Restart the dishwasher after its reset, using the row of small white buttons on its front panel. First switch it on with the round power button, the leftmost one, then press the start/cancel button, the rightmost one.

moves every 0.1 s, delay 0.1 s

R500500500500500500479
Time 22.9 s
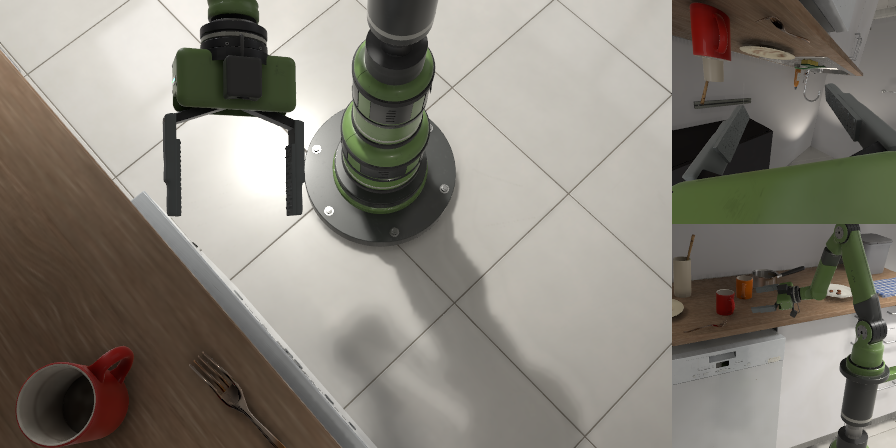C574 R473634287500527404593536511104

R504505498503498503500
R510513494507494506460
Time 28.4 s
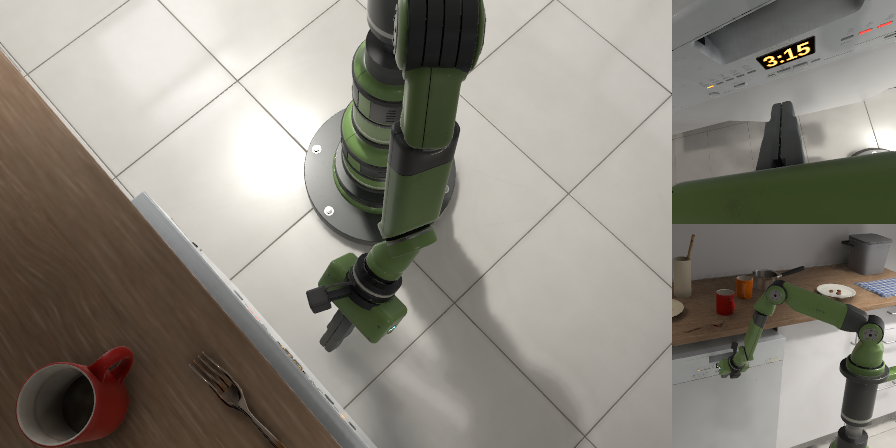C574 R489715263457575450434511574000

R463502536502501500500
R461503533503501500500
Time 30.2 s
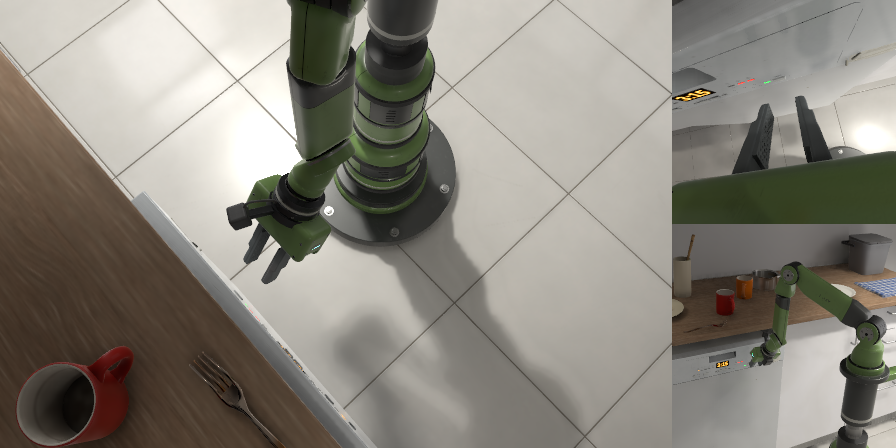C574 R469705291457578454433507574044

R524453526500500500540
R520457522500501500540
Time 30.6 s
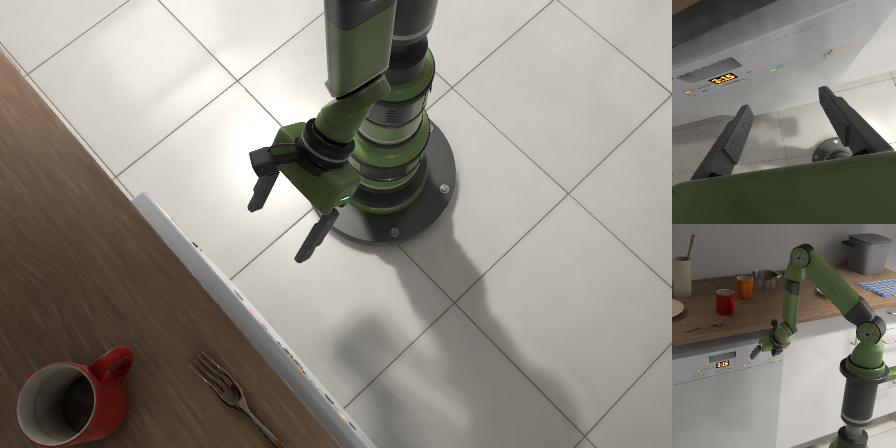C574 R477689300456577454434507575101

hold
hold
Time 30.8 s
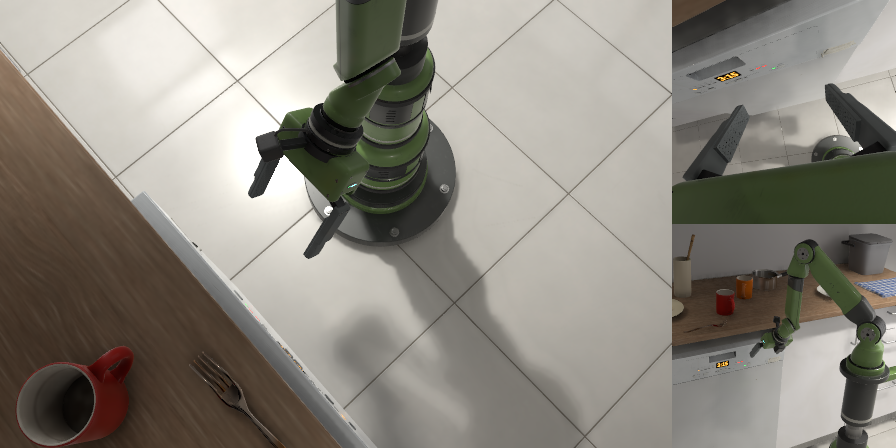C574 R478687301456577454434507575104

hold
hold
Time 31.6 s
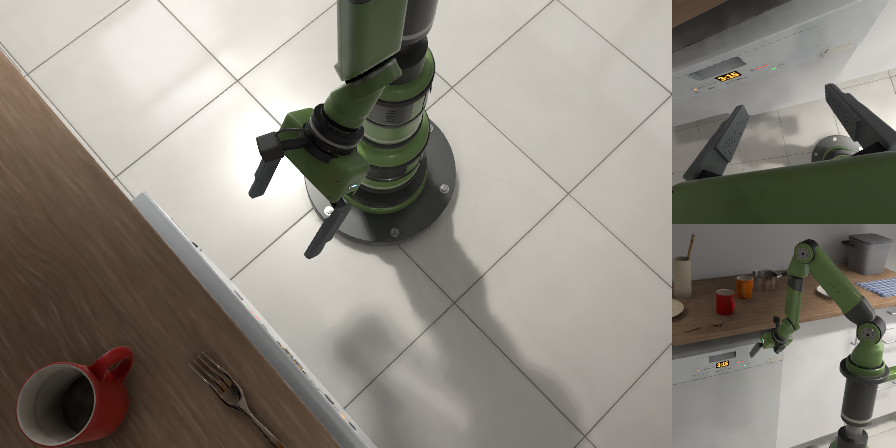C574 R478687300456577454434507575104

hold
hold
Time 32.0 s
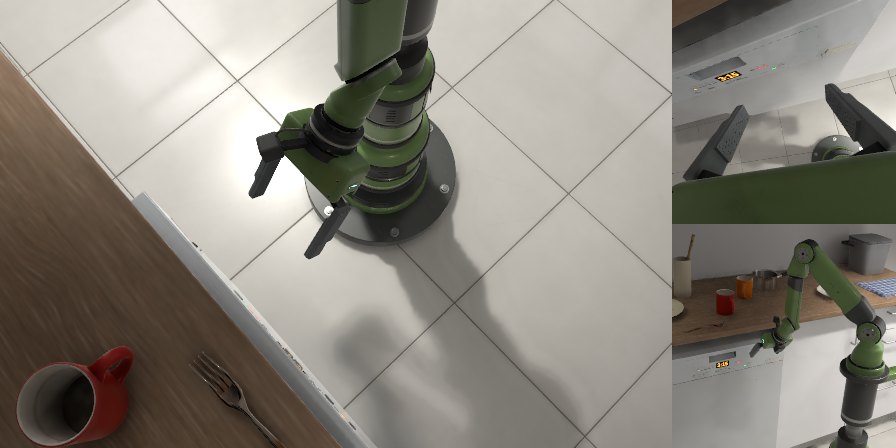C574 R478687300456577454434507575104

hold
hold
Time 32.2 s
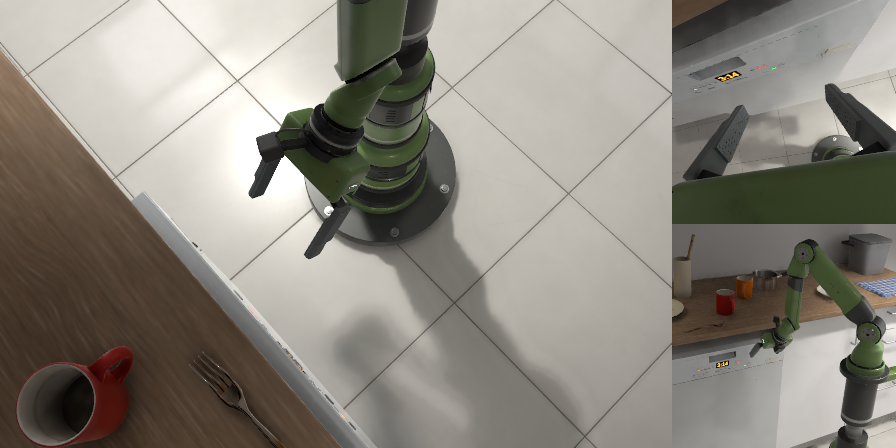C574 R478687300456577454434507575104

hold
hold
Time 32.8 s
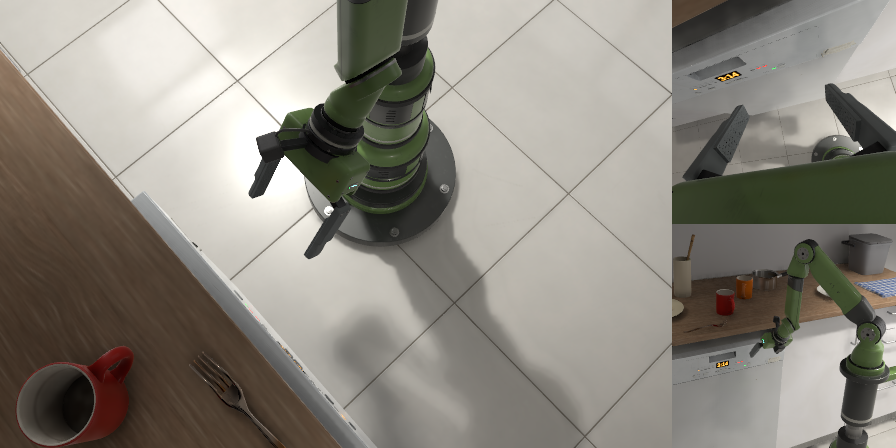C574 R478687300456577454434507575104

hold
hold
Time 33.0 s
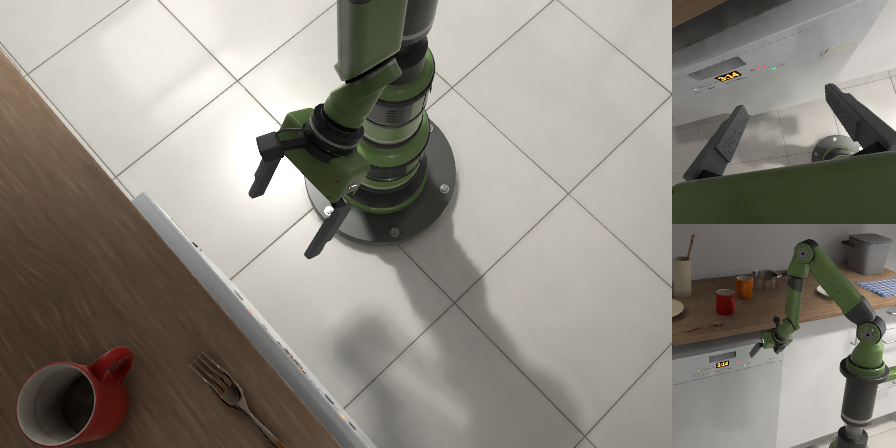C574 R478687300456577454434507575104

hold
hold
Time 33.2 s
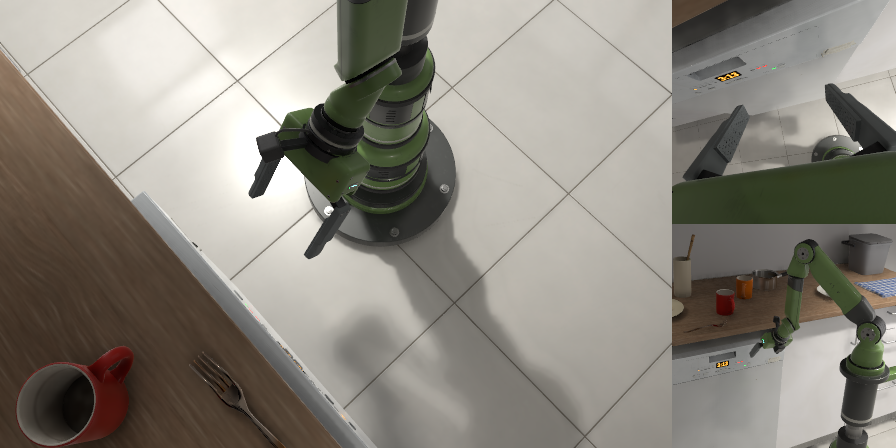C574 R478687300456577454434507575104

hold
hold
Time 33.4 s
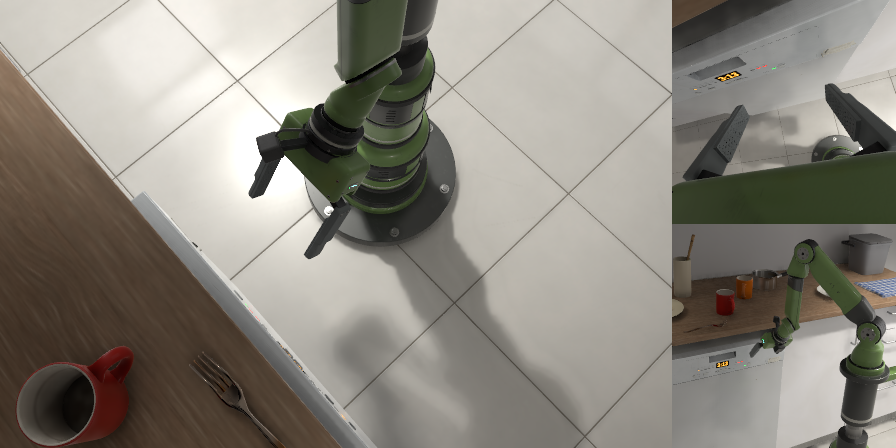C574 R478687300456577454434507575104

hold
hold
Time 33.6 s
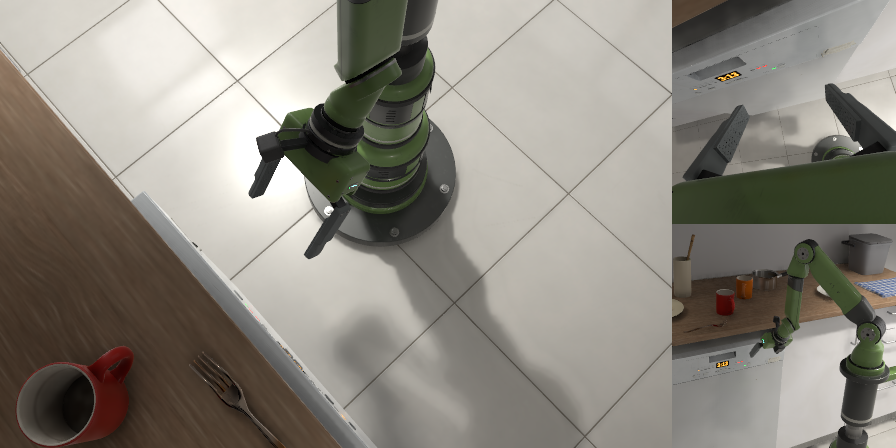C574 R478687300456577454434507575104

hold
hold
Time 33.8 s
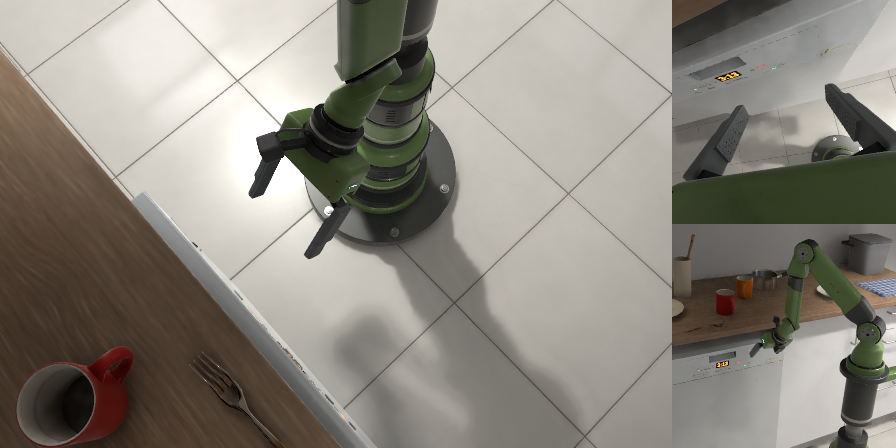C574 R478687300456577454434507575104

hold
hold
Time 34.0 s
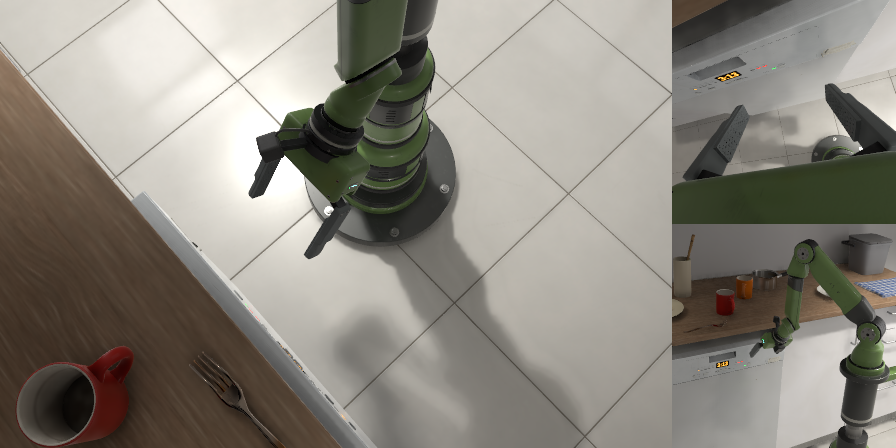C574 R478687300456577454434507575104

hold
hold
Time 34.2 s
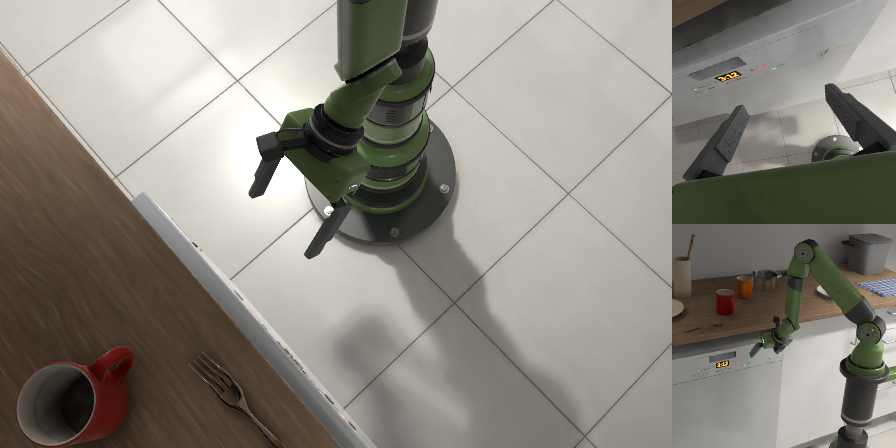C574 R478687300456577454434507575104

hold
hold
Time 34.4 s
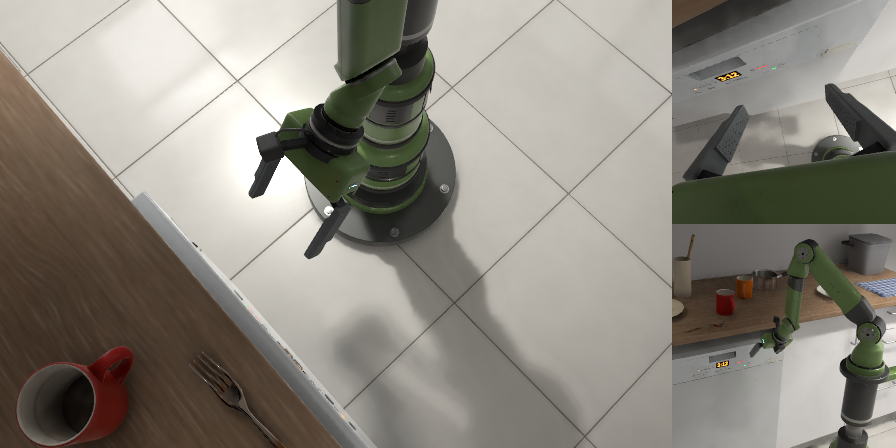C574 R478687300456577454434507575104

hold
hold
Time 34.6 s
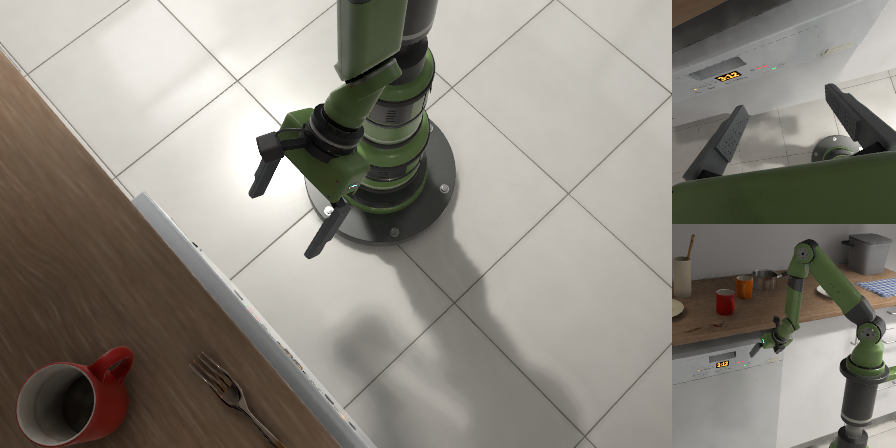C574 R478687300456577454434507575104

done
